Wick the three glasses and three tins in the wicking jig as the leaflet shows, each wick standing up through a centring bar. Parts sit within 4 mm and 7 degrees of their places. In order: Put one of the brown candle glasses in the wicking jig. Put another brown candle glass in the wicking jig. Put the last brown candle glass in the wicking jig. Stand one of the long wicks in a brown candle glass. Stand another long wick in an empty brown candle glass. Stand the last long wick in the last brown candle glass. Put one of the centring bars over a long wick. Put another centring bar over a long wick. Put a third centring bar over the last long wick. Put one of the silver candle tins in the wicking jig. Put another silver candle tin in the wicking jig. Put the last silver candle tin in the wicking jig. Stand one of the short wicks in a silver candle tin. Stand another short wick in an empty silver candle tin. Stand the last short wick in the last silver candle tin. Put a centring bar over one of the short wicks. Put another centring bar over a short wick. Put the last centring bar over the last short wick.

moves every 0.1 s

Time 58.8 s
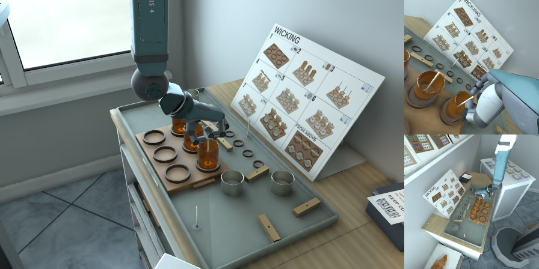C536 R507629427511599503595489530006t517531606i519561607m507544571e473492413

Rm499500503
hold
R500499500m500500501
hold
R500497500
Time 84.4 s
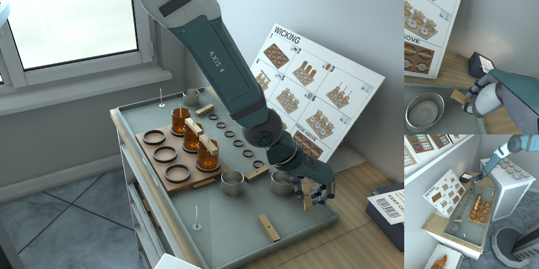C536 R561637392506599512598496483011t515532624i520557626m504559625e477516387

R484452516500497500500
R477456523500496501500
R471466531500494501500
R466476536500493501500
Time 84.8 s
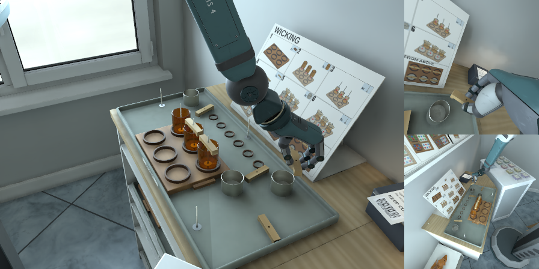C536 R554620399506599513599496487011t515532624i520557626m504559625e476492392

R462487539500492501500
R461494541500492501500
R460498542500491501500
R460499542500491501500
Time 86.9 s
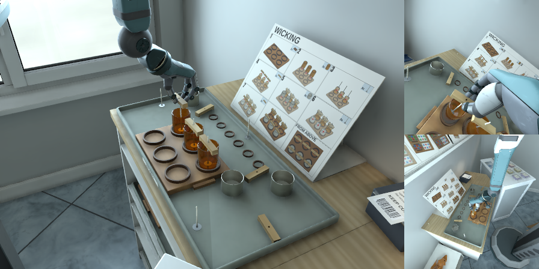C536 R487619465498599513589496546011t515532624i520557626m504559625e458481437

R501504500502503502500
R502508499503505502500
R502511499502504501500
R501512500
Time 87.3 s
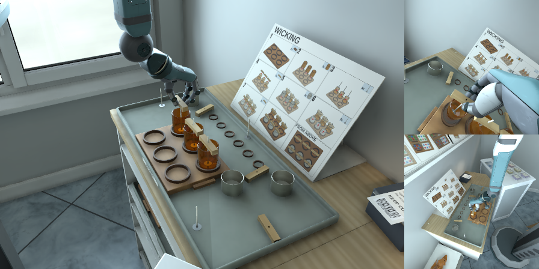C536 R488622465496599516591497541011t515532624i520557626m504559625e459484437

R500513500
R501513500500500500500
R500512500
R500509500
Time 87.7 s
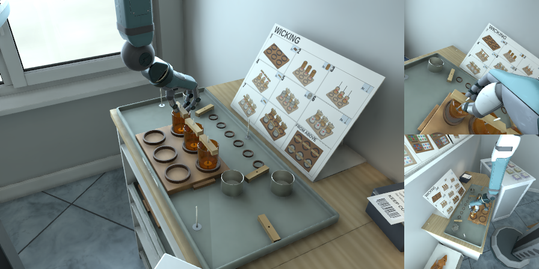C536 R488627466496599516591497541011t515532624i520557626m504559625e460489438

hold
hold
Rt501516495i500489496m500497499
hold
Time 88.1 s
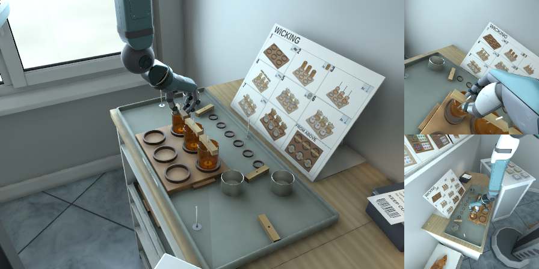C536 R488629466496599516591497541011t515532624i521557626m504559625e460490438

Rt501512496i500492497m500498499
Rt500504499i499497499m500499500
Rt500499500i499501500m500501500
Rt500497500i499503500m500503500
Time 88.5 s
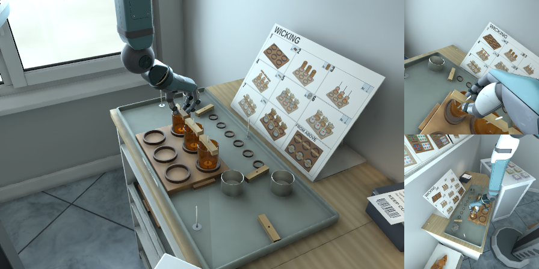C536 R488628465496599516591497541013t514530624i520558626m503559625e460490438

Rt500496500i500504500m500504500
hold
Rt501500500m500503500
hold
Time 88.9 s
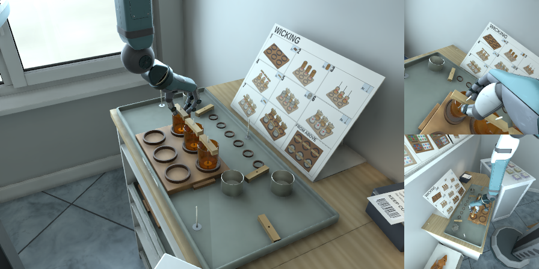C536 R488629465496599516591497541020t515527624i520562626m504562625e460490438

Rt500501500m500502500
R500499499
R499498499m500502501
R499495500
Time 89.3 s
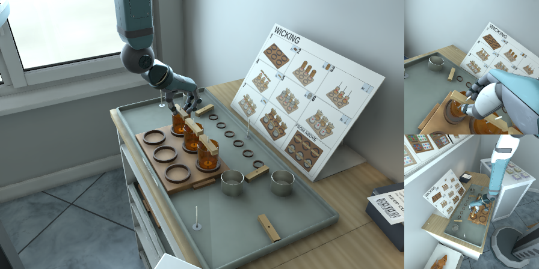C536 R488628465496599516591497541020t515528624i520562626m504564625e460490438

R499493500i500503500
R500492500
R501494500
R502496500
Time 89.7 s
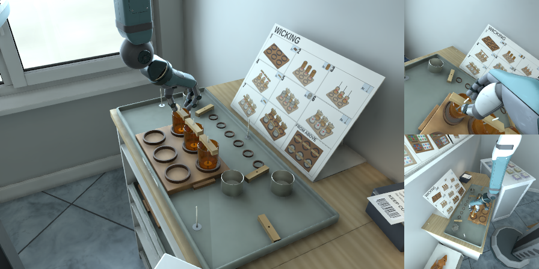C536 R488625465496599516591497541022t515528624i520565626m504565625e459487437

Ri501500500
hold
hold
R504490493500501500500t500489500i500512500m501512500
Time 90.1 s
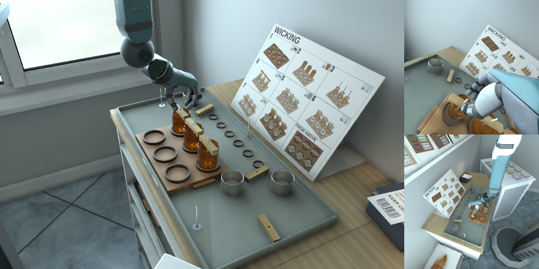C536 R488625465496599516591497541022t515528624i521565626m504565625e459487437

R509482484499503499500t500479500i500521500m501520500
R516482471498505499500
R522487460497506499500m500510500
R526491455496507498500
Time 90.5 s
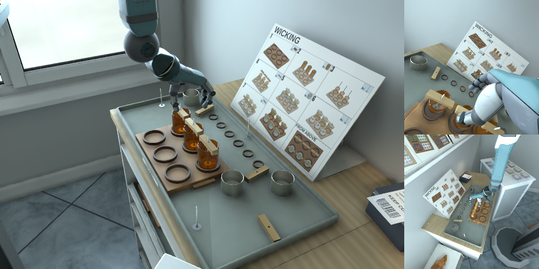C536 R496618452499599513594496534062t515508624i521585626m504585625e463480429

R527496452496507498500
R528498451496508499500
R528500451496508499500
R528503451496507499500
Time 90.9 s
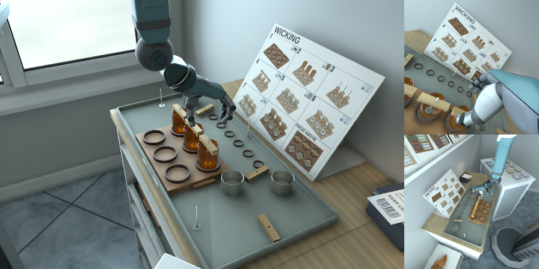C536 R508617432502600508597496523064t515507624i521585626m504586625e468478416

R527508452495506499500
R526515454496506499500
R524522458496506499500
R518529468497504500500
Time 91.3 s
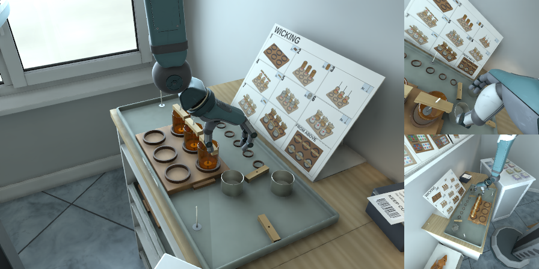C536 R518625414503600502599497515064t515507624i521585626m504586625e474485404

R511531478498502500500
R506526488
R502519495
R501510498500500499500
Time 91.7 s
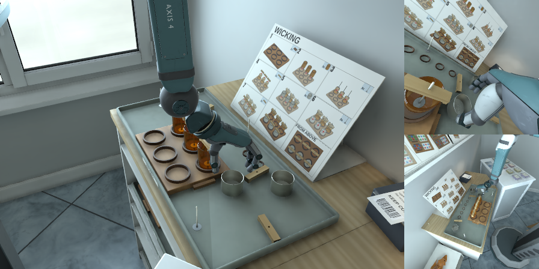C536 R520635410503600500599497514064t515507624i521585626m504586625e476496400

hold
R500500499
hold
hold
hold
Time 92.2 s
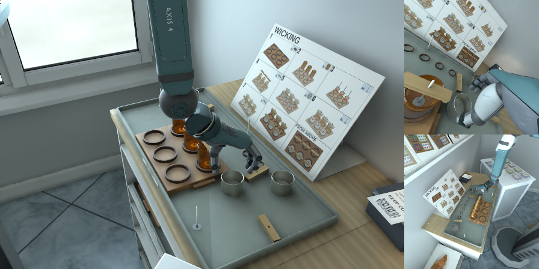C536 R520635410504600500599496514064t515507624i521585626m504586625e476497400

R500509500
R500517499
R500518499
R500514500
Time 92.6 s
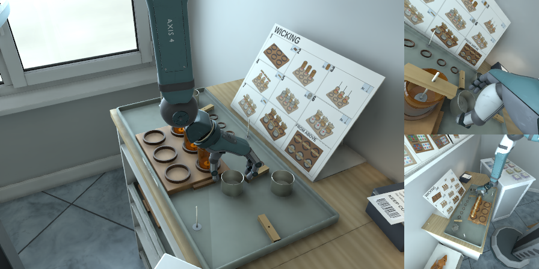C536 R520640410504600500599496514064t515507624i521585626m504586625e477502400

hold
R499502500
hold
hold
Rt500506500i500497500m500495500
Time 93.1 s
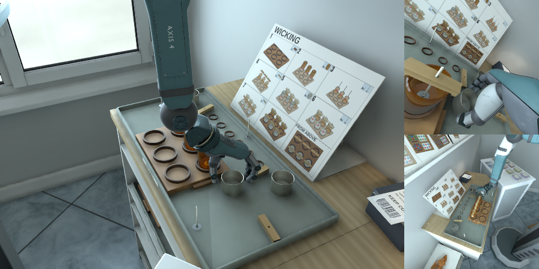C536 R520642410504600500599496514064t515507624i521585626m504586625e477504400

hold
Rt500506500i500496500m500495500
Rt500505500i500496500m500495500
Ri500496500m500495500
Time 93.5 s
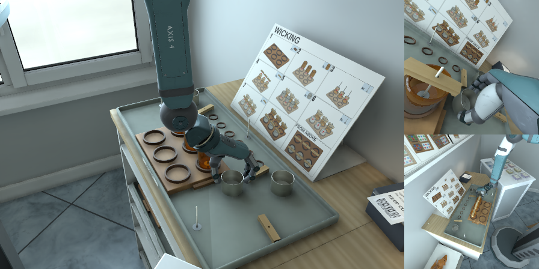C536 R520642410504600500599496514052t515514624i521581626m504580626e477504400

Rt500504500i500495500m500498500
Rt500499500i500494500m500500499
Rt500501500i500499500m500498500
Rt501506499i500497499m500497499
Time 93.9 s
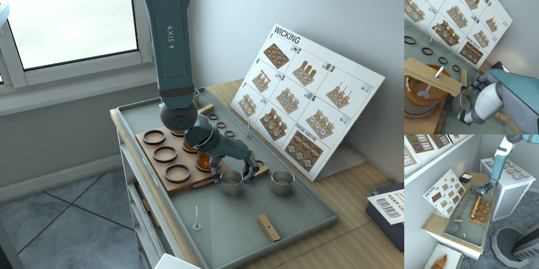C536 R520642410504600500599496514050t515513624i521578626m504578625e477504400

Rt501512499i499495499m500496500
R500498500t501513499i499493499m500496499
R500488500
R500477500t500513499i500492499m500494499
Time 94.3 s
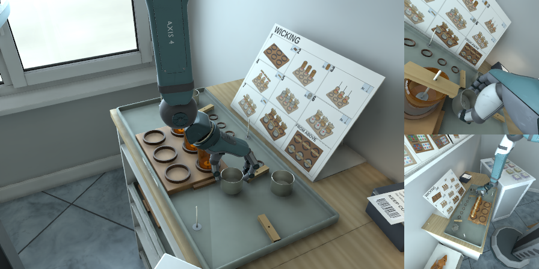C536 R520639410504600500599496514048t515515624i521578625m504578625e477502400

R498465501
R494457501
R487454503500499501500
R479457506500498501500
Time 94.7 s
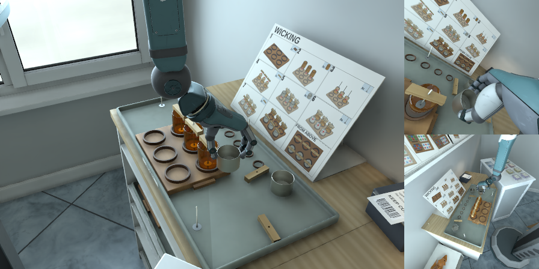C536 R516621411504600501599496515047t515515625i521577625m504578625e474485400

R468471509500497500500
R458486512500495500500
R453497514500494501500
R454504514500494501500
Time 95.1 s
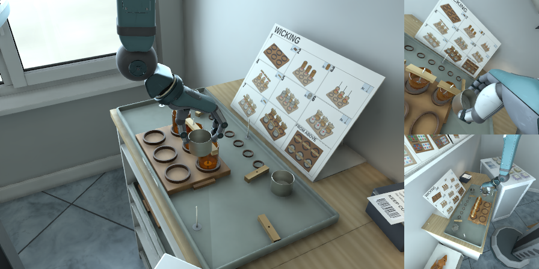C536 R499615415504600501598496522047t515515625i521577625m504578625e471476404

R460517512500495500500
R468529509500496500500
R480534506500497501500
R490531504
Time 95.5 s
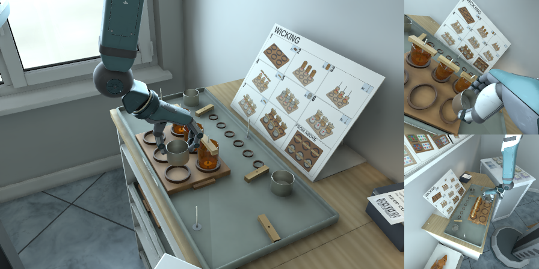C536 R487627418503600501596497527047t515515625i521577625m504578625e473487410

R496524502
R498516501
R500508500
hold
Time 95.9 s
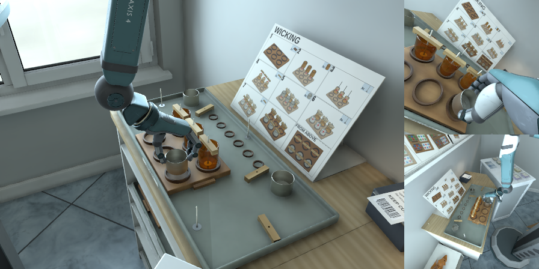C536 R487633419503600501596497527047t515515625i521577625m504578625e474495411

R500500500
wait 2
R500506500499498500500
R500512501498497501500
R500513501498498501500
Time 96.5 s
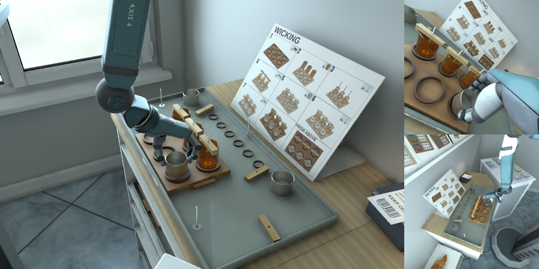C536 R486635419503600500596497529047t515515625i521577625m504578625e474497412

R500510500
R500505500
hold
R500500500
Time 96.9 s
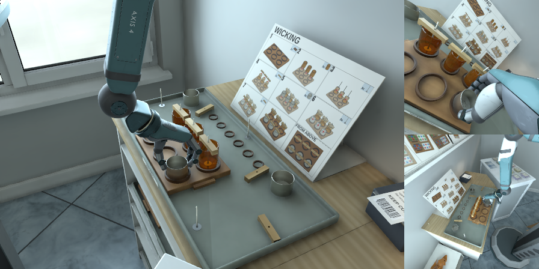C536 R486638419502600499595498530047t515515625i521577625m504578625e474499412

hold
Rt500510498i500494499m500496499
Rt500503500i500498500m500499500
Rt500499500i500501500m500501500
Rt500497500i500504500m500503500
Rt500496500i500505500m500505500
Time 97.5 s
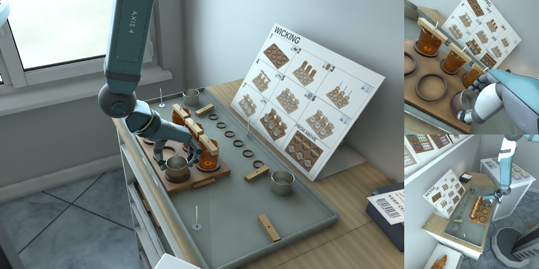C536 R487638419502600499595498530051t515513625i522579625m504579626e474499412

Rt500493500i500508500m500508500
Rt500495500i500505500m500505500
Rt500498500
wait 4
R500497500
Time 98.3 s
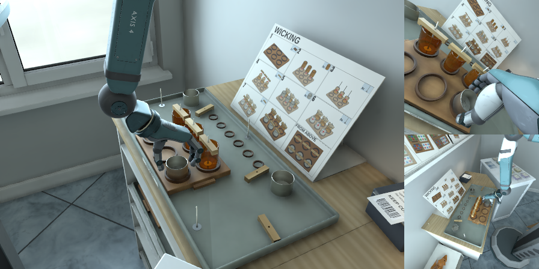C536 R487638419502600499595498530063t515507625i522586626m504586626e474499412

R500487500
R502477499
R512468498501503500500
R524465496502506500500
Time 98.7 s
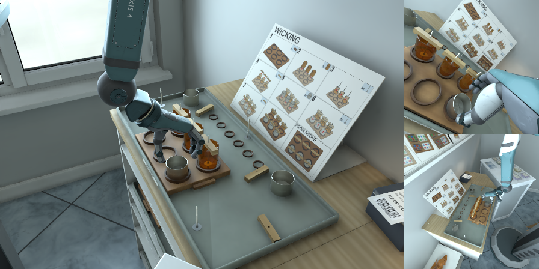C536 R488630419502600499596498529063t515507625i522586626m504586626e473490411

R537475494503508500500
R547489492504510501500
R552497491504511500500
R553499490505511500500
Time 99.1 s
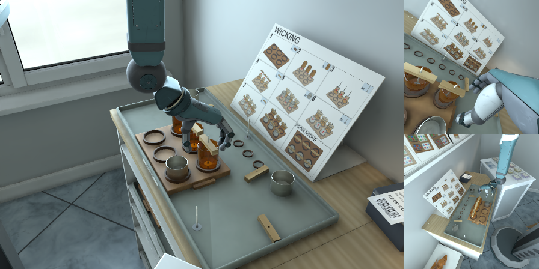C536 R507623416502600504599497515063t515507625i522586625m504586626e473483405

R552500490505510500500
R552500490504509499500
R552499490504509499500
R551500491505509499500
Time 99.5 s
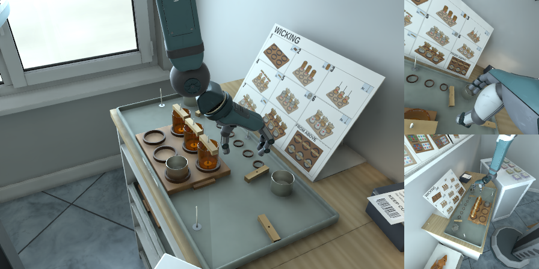C536 R529623413503599511600497501063t515507625i522586626m504586626e475487400

R550504490505509499500
R546510491504508499500
R534519493503505499500
R521525495502503499500
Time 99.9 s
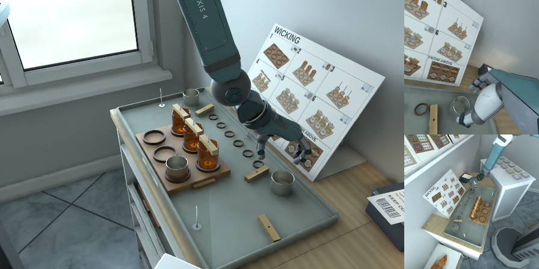C536 R548627410505599516599497489063t515507625i522586625m504586626e477498397

R510524497
R503518499
R500510499500500499500
hold
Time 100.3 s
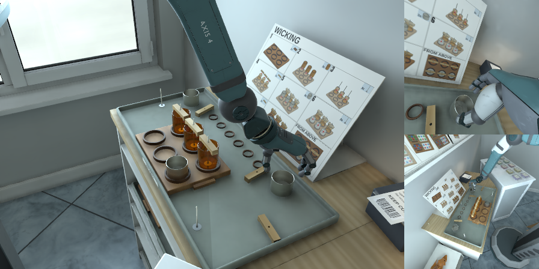C536 R551635409505598517599497488063t515507625i522586625m504586626e477508396

hold
hold
hold
R499509500
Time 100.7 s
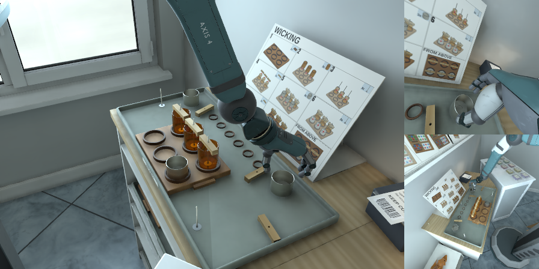C536 R551635409506598517599496488063t515507625i522586625m504586626e477508396

R499518500
R500519500
R500514500
hold
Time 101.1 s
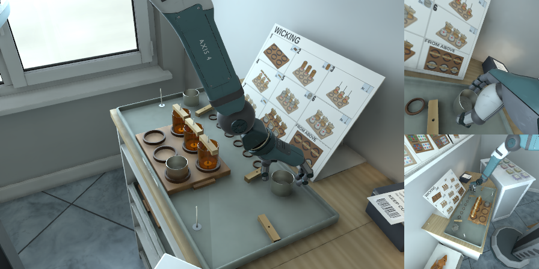C536 R551642409506598517599497488063t515507625i522586625m504586626e476515396

R500502500
hold
hold
Rt501504500i500495500m500495500
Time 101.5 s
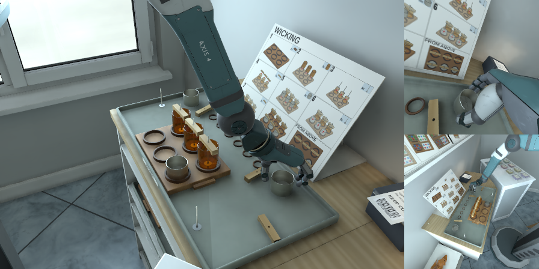C536 R551643409506598517599496488063t515508625i522586625m504586626e476515396

hold
Ri500495500m500495500
Rt500504500i500495500m500495500
Rt500504500i500495500m500495500
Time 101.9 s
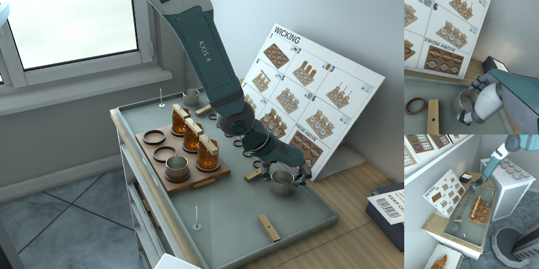C536 R551643409506598517599496488051t515512625i522578626m504579626e476515396

Rt500504500i500495500m500495500
Rt500499500i500499500m500499500
Rt500505499i499498499m500499499
Rt500510499i499495499m500498499
Rt500513498i500493499m500496499
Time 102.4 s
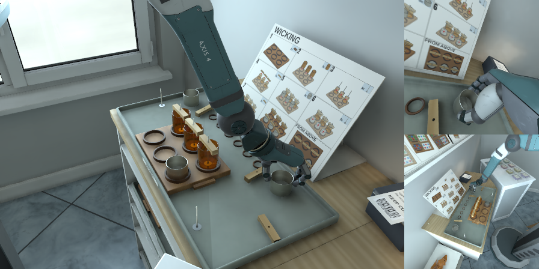C536 R551643409506598517599496488049t515513624i521577625m504577625e476515396

R500498500
R499487500t501512499i500491499m500494499
R498474501
R495460502
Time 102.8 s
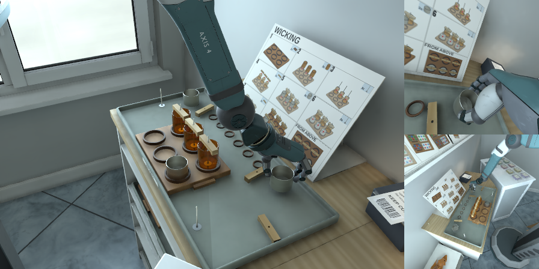C536 R550637409506598517599496488047t515514624i521576625m504576625e477509396

R489453504500499501500
R479453508500498501500
R470459512500497501500
R462468516500496500500
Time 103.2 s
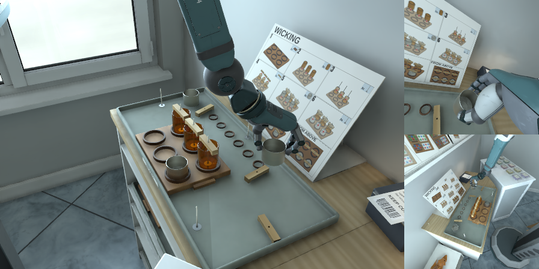C536 R542618412505598517599496490047t515513624i521575625m504576625e475488398

R456477519500495500500
R451487521500494501500
R449494521500494501500
R449499521500493501500
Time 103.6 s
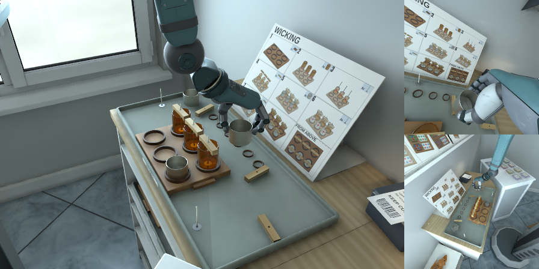C536 R522611420505598517600496498047t515513624i521575625m504576625e471476404

R449500522500493501500
R449501522500492501500
R449502522500492501500
R449507522500492500500
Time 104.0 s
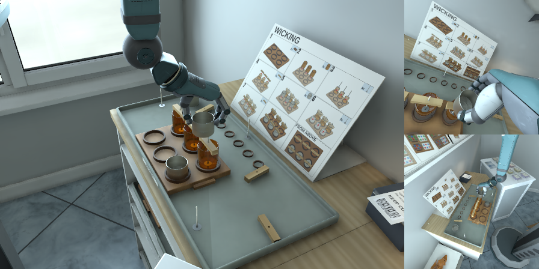C536 R501612428502598517600496509047t515513624i521575625m504576625e468473412

R451513521500491500500
R455523519500491501500
R461531517500492501500
R473535512501494500500
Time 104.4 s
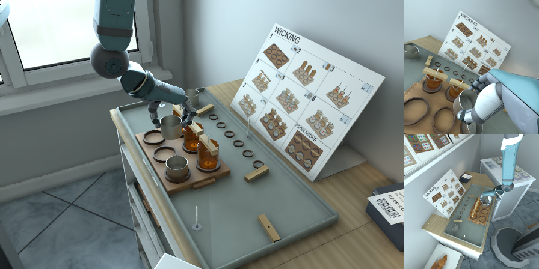C536 R483619435500599517598497520047t515513624i521575625m504576625e467483423

R484534508501497500500
R491527504
R496519502500499500500
R499510501
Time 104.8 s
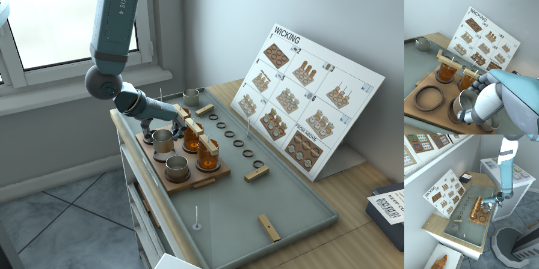C536 R477632438499598518597496525047t515513624i521575625m504576625e468496426

R500503500500500500500
hold
hold
hold
R502506501499500501500
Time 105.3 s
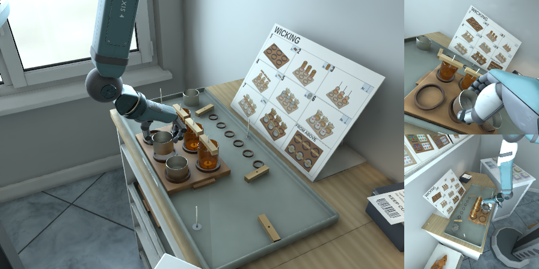C536 R477633438499598518597496525047t515513624i521575625m504576625e468497427

R503513501499500502500
R501514500499500502500
R500510500
R500505500
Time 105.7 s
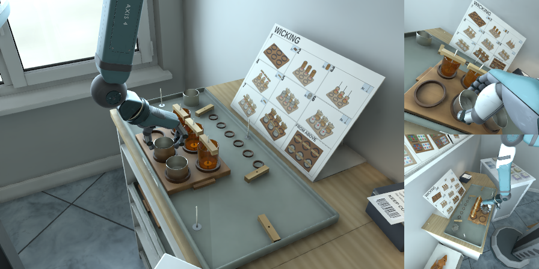C536 R478638438497599517597499525047t515513624i521575625m504576625e468501427

hold
hold
Rt500510499i499495499m500497499
Rt500503500i500498500m500499500
Rt500499500i500501500m500501500
